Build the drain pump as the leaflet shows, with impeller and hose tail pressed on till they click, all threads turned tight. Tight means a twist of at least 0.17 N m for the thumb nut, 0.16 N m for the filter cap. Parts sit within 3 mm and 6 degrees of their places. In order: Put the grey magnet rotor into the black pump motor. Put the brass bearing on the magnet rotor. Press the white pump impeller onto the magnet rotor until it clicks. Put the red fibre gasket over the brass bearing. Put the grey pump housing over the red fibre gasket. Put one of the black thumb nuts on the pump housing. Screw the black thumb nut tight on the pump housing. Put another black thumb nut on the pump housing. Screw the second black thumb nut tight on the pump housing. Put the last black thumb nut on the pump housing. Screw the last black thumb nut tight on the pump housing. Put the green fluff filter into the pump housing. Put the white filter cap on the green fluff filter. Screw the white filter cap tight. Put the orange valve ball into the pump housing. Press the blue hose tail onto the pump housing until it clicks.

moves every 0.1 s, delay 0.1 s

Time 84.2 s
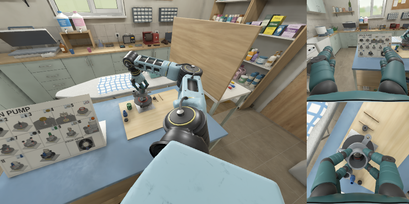C541 R480601398516596522582500442021t519481629i519518630m481519631r481480631e540555351 L391554180456507589590506544111t519566631i519434631m481434631r481566631e460611142 E435542

hold
Rt499517493r501533482
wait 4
R501498498
hold
hold
R501499499
hold
hold
R502507500498500502500i501469484m501467482r501534482
R503515500496500503500
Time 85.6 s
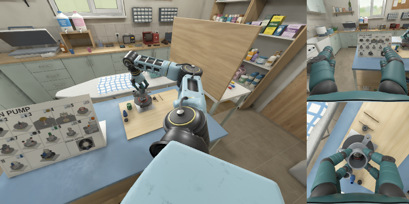C541 R480601398516596522582500442021t519481629i519518630m481519631r481480631e540555351 L391554180456507589590506544111t519566631i519434631m481434631r481566631e460611142 E435542

R503520500496499504500
R503521500497499503500
R502517500
R501513499499500501500
R501510499
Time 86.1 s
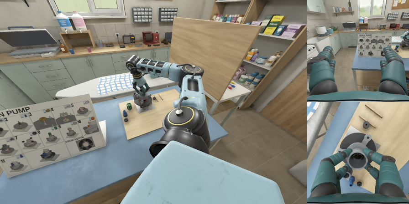C541 R481608398512598517582500443021t519481629i519518630m481519631r481480631e541555350 L391554180456507589590506544111t519566631i519434631m481434631r481566631e460611142 E435542

R501510499
R501506499
hold
R501500499
hold
